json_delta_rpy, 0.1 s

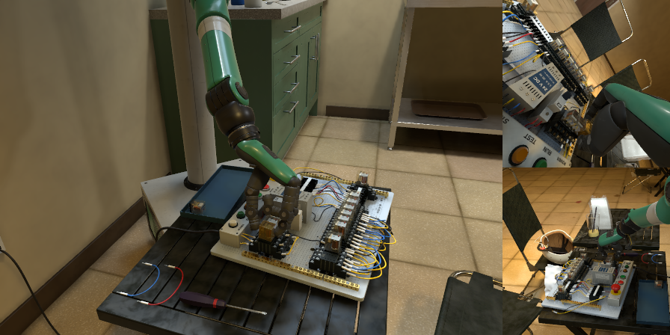R 608 -102 87, 27 -35 -90, 80 60 1, 17, tips 22 31 153, 23 82 155, 9 54 93. Camera 1149 -392 530, -80 38 -45, 44 90 -3

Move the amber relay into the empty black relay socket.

{"arm": {"rotation": {"roll": -0.1, "pitch": 0.2, "yaw": 0.0}, "grip": 0.11, "thumb": {"thumb_x": 0.1, "thumb_y": 1.6, "thumb_z": 0.0}}}
